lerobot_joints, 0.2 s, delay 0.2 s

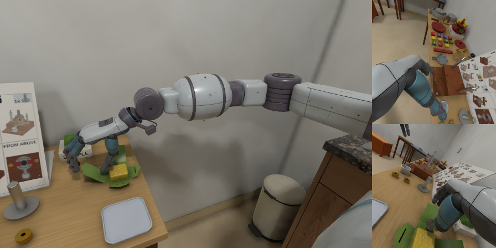R joints 123 10 -93 87 90 -32 -3, 727 334 52, 5 29 -96, 20 94 29, 54, tips 21 22 153, 30 95 154, 6 96 154. L joints -10 56 82 130 67 -93 112, 457 667 220, 69 -28 -67, 0 -92 39, 119, tips 21 13 152, 30 -130 154, 6 -130 154. Torso joints 273. Camera 193 370 453, 74 -50 -45, -53 -85 8
{"right_j1.pos": 122.6, "right_j2.pos": 10.4, "right_j3.pos": -93.3, "right_j4.pos": 86.7, "right_j5.pos": 89.7, "right_j6.pos": -31.9, "right_j7.pos": -3.2, "right_grip.pos": 45, "right_thumb_x.pos": 21.4, "right_thumb_y.pos": 21.8, "right_thumb_z.pos": 152.8, "right_index_x.pos": 29.6, "right_index_y.pos": 95.3, "right_index_z.pos": 154.3, "right_middle_x.pos": 5.7, "right_middle_y.pos": 96.3, "right_middle_z.pos": 154.2, "left_j1.pos": -10.0, "left_j2.pos": 56.5, "left_j3.pos": 81.8, "left_j4.pos": 129.5, "left_j5.pos": 66.5, "left_j6.pos": -93.4, "left_j7.pos": 112.0, "left_grip.pos": 100, "left_thumb_x.pos": 21.4, "left_thumb_y.pos": 13.5, "left_thumb_z.pos": 151.9, "left_index_x.pos": 29.9, "left_index_y.pos": -129.6, "left_index_z.pos": 153.6, "left_middle_x.pos": 5.7, "left_middle_y.pos": -130.1, "left_middle_z.pos": 154.5, "t1.pos": 273.1}

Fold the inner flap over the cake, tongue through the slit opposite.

{"right_j1.pos": 127.1, "right_j2.pos": 10.5, "right_j3.pos": -95.0, "right_j4.pos": 87.2, "right_j5.pos": 93.2, "right_j6.pos": -39.2, "right_j7.pos": -2.5, "right_grip.pos": 48, "right_thumb_x.pos": 21.5, "right_thumb_y.pos": 18.2, "right_thumb_z.pos": 152.8, "right_index_x.pos": 29.5, "right_index_y.pos": 98.2, "right_index_z.pos": 154.3, "right_middle_x.pos": 6.0, "right_middle_y.pos": 98.8, "right_middle_z.pos": 154.1, "left_j1.pos": -10.0, "left_j2.pos": 56.5, "left_j3.pos": 81.8, "left_j4.pos": 129.5, "left_j5.pos": 66.5, "left_j6.pos": -93.4, "left_j7.pos": 112.1, "left_grip.pos": 100, "left_thumb_x.pos": 21.3, "left_thumb_y.pos": 13.5, "left_thumb_z.pos": 151.9, "left_index_x.pos": 29.9, "left_index_y.pos": -129.5, "left_index_z.pos": 153.6, "left_middle_x.pos": 5.7, "left_middle_y.pos": -130.0, "left_middle_z.pos": 154.5, "t1.pos": 273.0}
